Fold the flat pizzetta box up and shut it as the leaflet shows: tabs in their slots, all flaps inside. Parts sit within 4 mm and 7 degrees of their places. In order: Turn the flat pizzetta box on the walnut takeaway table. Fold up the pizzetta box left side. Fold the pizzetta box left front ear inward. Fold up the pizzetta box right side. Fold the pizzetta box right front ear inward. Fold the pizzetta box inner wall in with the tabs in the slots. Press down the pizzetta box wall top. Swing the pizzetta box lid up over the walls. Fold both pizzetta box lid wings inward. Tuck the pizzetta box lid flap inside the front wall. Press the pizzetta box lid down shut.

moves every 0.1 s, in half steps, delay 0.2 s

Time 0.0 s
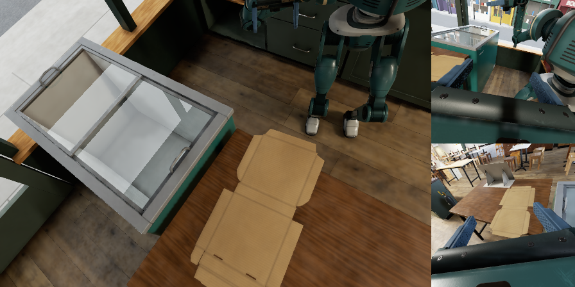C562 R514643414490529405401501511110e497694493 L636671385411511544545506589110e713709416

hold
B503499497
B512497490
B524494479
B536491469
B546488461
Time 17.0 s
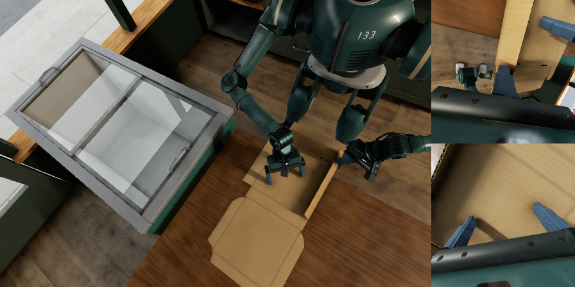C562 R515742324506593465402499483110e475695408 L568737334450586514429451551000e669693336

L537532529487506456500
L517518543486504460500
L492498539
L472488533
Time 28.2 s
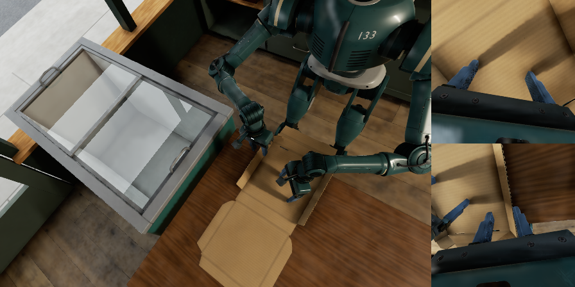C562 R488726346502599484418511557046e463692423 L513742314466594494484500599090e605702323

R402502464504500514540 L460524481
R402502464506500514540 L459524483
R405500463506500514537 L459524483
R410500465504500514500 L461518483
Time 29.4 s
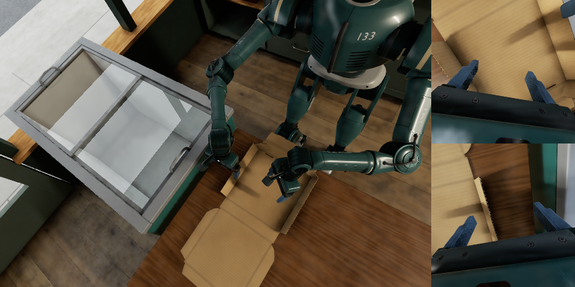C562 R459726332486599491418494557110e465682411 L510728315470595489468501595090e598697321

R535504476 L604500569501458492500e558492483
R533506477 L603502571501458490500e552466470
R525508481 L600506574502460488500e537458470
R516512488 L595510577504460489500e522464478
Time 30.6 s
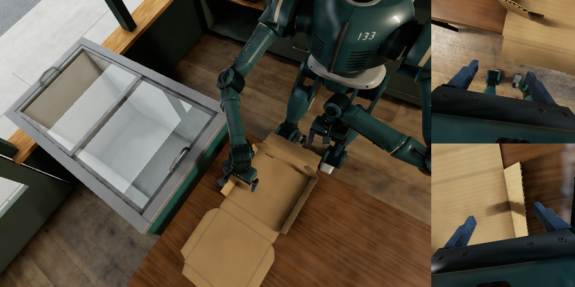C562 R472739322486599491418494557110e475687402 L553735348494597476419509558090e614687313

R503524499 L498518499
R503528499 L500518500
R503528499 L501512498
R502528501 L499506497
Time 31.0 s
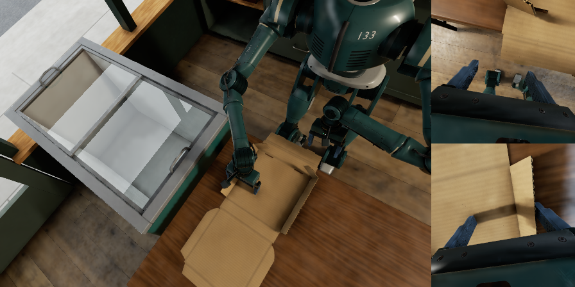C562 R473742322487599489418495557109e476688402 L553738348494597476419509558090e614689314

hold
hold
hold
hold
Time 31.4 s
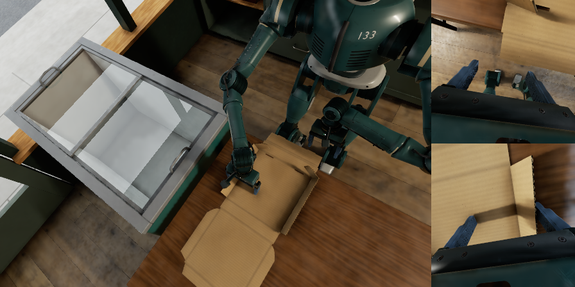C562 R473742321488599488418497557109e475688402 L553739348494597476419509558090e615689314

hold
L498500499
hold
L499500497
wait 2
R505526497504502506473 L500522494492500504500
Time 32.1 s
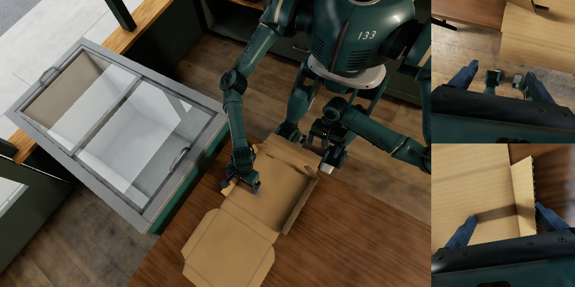C562 R473742321488599488418497557109e475688402 L553739348494597476419509558090e614689314

R511526493 L501544492486502510500
R513526494 L502552492486502512500
R510526495 L501548492486502512500
R504526499 L495528488489502507500
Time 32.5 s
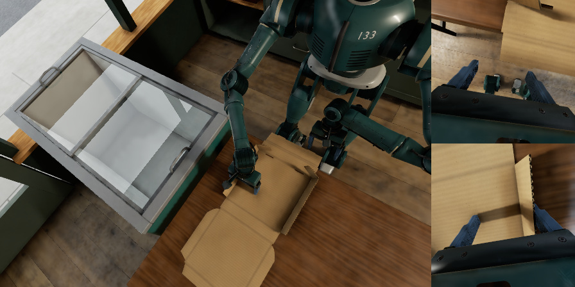C562 R476742320488599488418497557086e477688401 L554746347489594469419509558090e617692315

L490506484
L490486484
L492474485503500503500
L494466486506502508500
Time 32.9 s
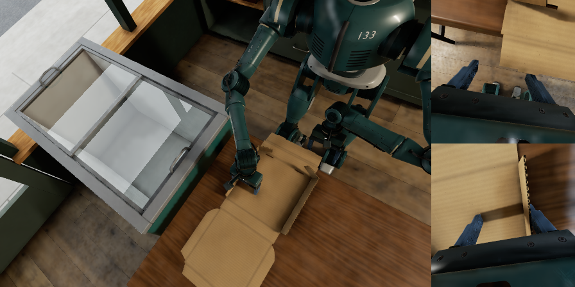C562 R476742320488599488418497557083e477688400 L552748345486592464419510558090e617693316

L492466485509504511500
R501526503507502504500 L489468482510508514500
L486470479512514514500
L485474476513516517500
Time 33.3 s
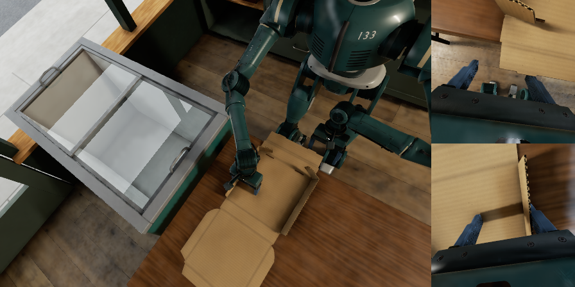C562 R476742319488599488419497558084e477688400 L551741343478593470421501561090e623689314

L481476475515516518500e554466494
L479476472515516518500e549466497
L478478470515516518500
R501526504506498506506 L476482469516514516500
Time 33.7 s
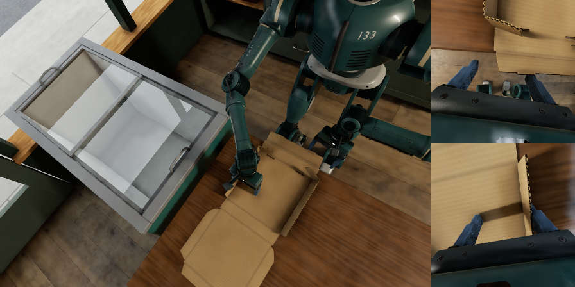C562 R476742319488599488419498559085e478688400 L548736338464592484430485570090e634682312

L476484469515512513500
L484488478508506509500
R500526506509498505510 L494496487503502505500
hold
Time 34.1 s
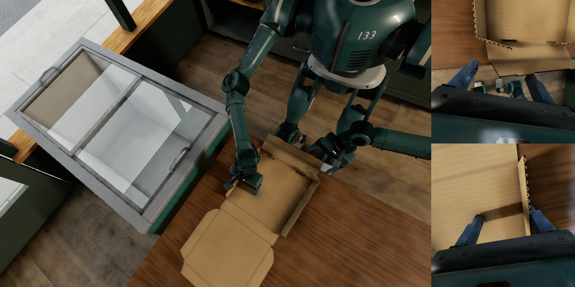C562 R476742319488598487419498559082e478688400 L545733334455589496439473575091e640679313

R500526506
R503526503507498504491
hold
hold
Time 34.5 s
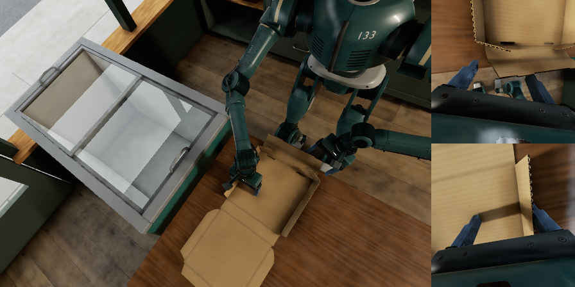C562 R476742319488599488419497559088e478688400 L544733333454589497440472575091e641678313

R497526510
hold
L497502495
L493500483506506500500
L487498469512512502500
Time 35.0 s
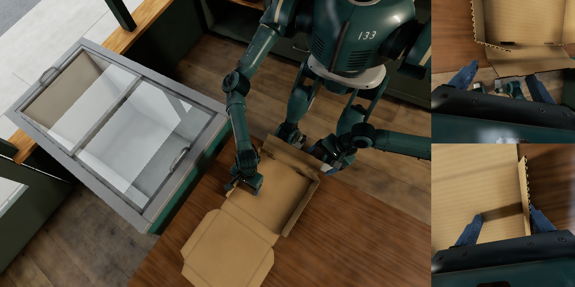C562 R477742318488599488419497558083e478688400 L545733333454589497440472575091e641679313

L484496459515514505500
L482494458519514506500
L479494460525510506500
L476494465527504507500
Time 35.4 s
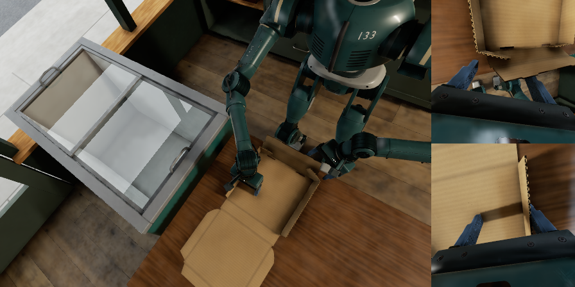C562 R477742318488599488419498558083e478688400 L542732328452588509448464577091e642677313

L476496484519502506500
L476498503
L475498513
L475500513
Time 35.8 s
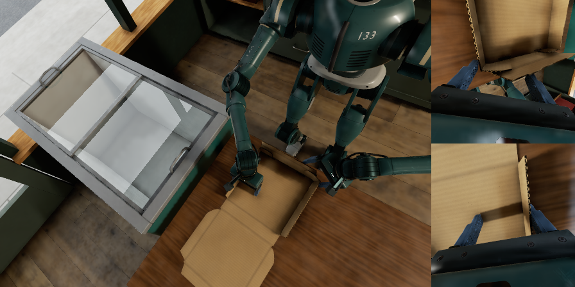C562 R477742318488599488419498558083e478688400 L538731324449583525453450573091e640678312

L475502500501504496500
L475504486501510492500
L474506475497516491500
L475510473493518489500
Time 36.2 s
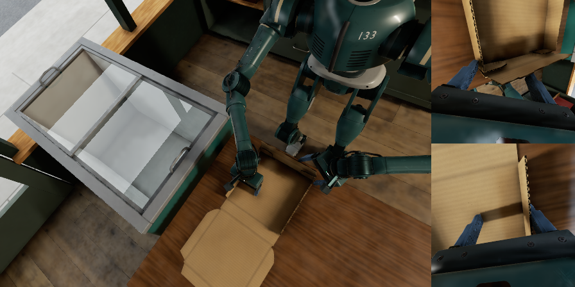C562 R477742318488599488419498558083e478688400 L534730325452584526453451574091e634678311

L477514474494518487500
L477516474492516485500
L473520474485502481500
L470522476476488477500e439478495
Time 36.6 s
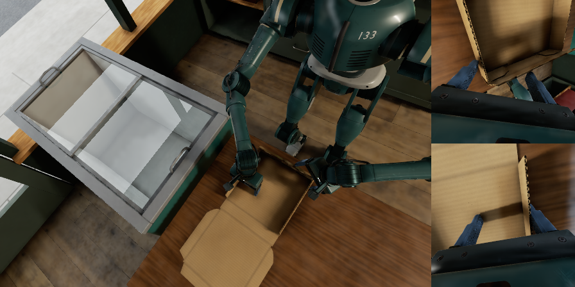C562 R476742319488598487419497559083e478688400 L531731320464589528459457581091e624677310

L477522480476484476500
L486524485483480476500
L504524495486458472500
L518522508487436469500
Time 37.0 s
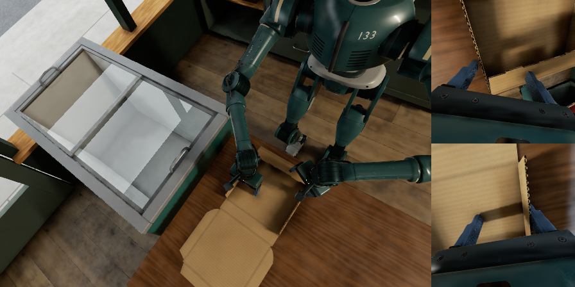C562 R476742319488598488419497559083e478688400 L527734316478597515449476582091e612673309

L525518519489422469500
L527520526494420473500
L524520529500416481500
L521522532503414490500
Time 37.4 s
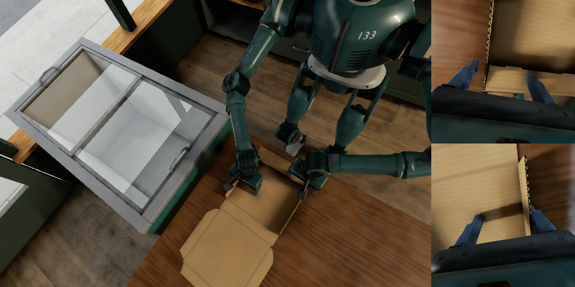C562 R476742319488598488419497559082e478688400 L530736319494600502414494551090e607672309

L516522535504416495500
L511524537508414496500
L505522535510416495500e501518504
L503522537512416495500e501518504
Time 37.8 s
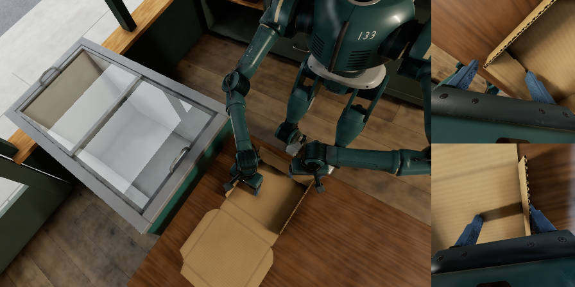C562 R476742319488598488419497559082e478688400 L534738325497600502400498491091e608675310

L502522534514416494500
L500524532517422493500
L500518519513452494500
L503512509506482496500
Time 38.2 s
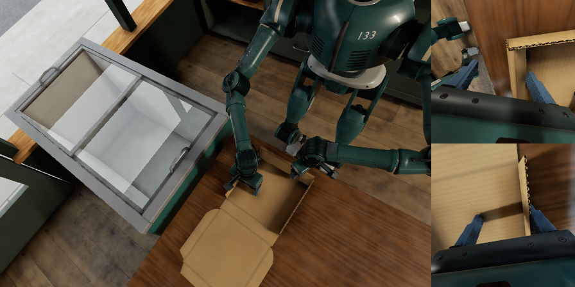C562 R476742319488598488419497559082e478688400 L533740332495600508424501435091e609679311

hold
hold
L503508499501498496460
L498508493501496498460
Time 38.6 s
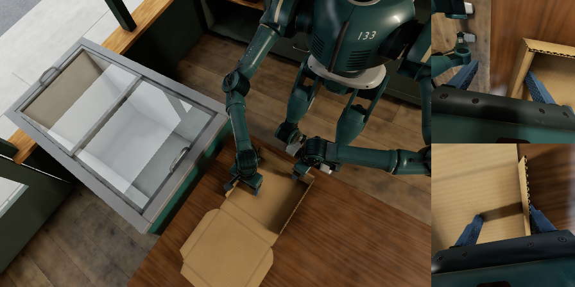C562 R476742319488598488419497559082e478688400 L533741333494599510434503425091e609680311

L497506491501494498460
L498506493499494497460
L498506493499496497460
L496506492499496497460
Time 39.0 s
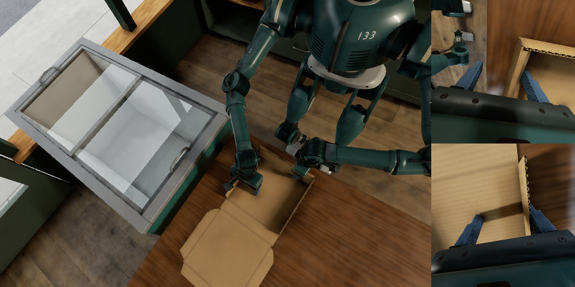C562 R477742319488599488419498558083e478688400 L531741332492599509437502423066e608680311

L498504493500494500460
L499504496500494500460
L501504498501496498465
R492524506
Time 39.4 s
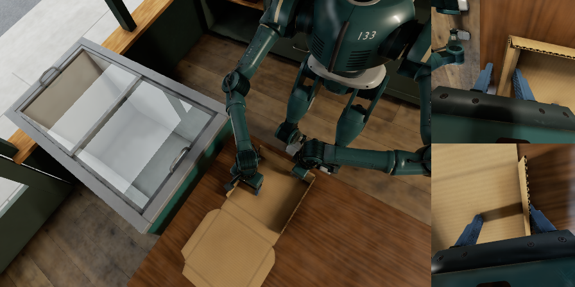C562 R477742319489599488418498558082e478688400 L529741329490599506439499421030e608680311

R492510506 L506508502
R493492510
R497456528 L503510499
R505426537
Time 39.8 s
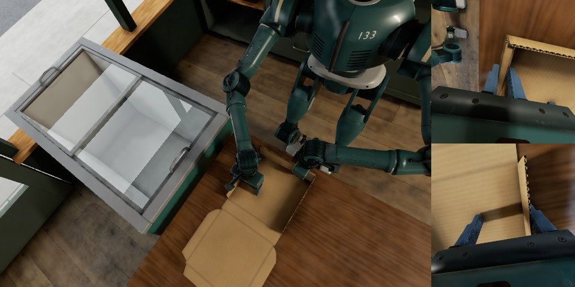C562 R477742319489599489418497558083e477688400 L529741329489599505440498420016e608680311

R503442528
R500480513
R499498502
hold
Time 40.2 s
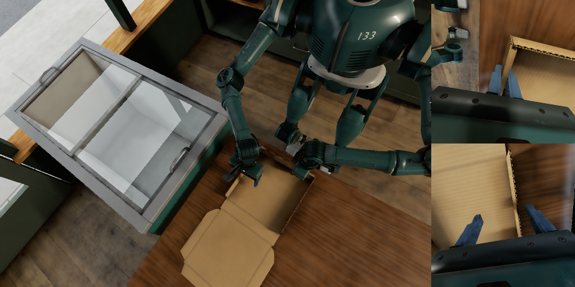C562 R477731325486599490419494558082e472685404 L529741329490599506440499420008e608680311

hold
hold
R500500500
hold
R500500500
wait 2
L500500500500500500500
hold
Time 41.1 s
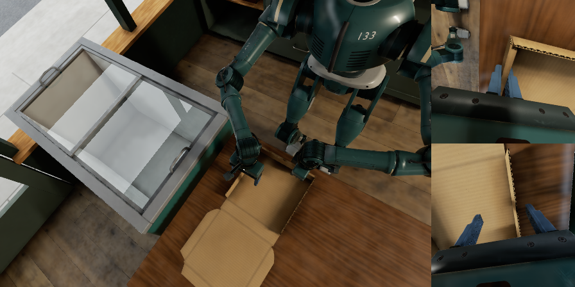C562 R478731325486599491419494558082e472685404 L529741329491599507440500420008e608680311

hold
hold
R541490530501500484460 L500500500500500500509
R583482562502502467460
R601478577502502461460
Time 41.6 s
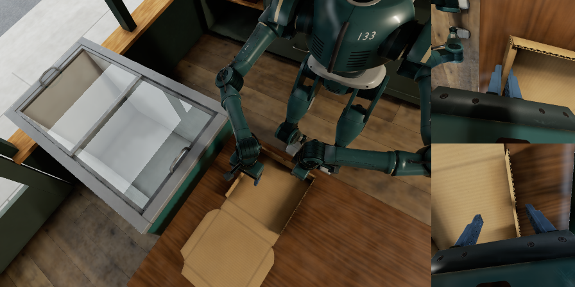C562 R478731326487599491419495558082e472686405 L529741329491599507440500420008e608680311

R597480576503500463468
R578494569504500474500
R560512561502500486500
R534526538
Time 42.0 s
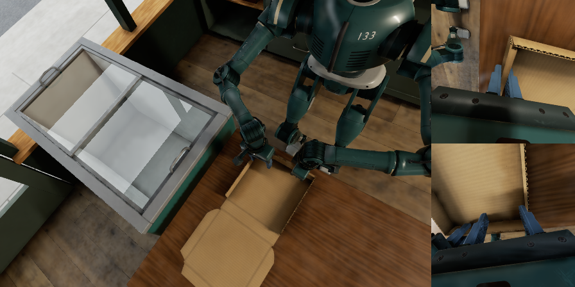C562 R498726341513599492420515559050e468693415 L529741329491599507440500420009e608680311

R514532515
R501538503
R500546500
R499546502 L498500499
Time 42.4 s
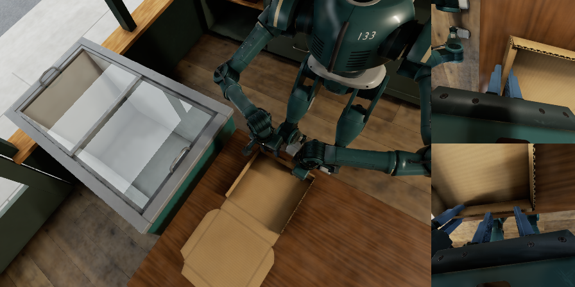C562 R504731348516598492421518559040e468696419 L530741329491599507440500420009e608680311

R501544503
hold
R501544503
L498500499500500500521
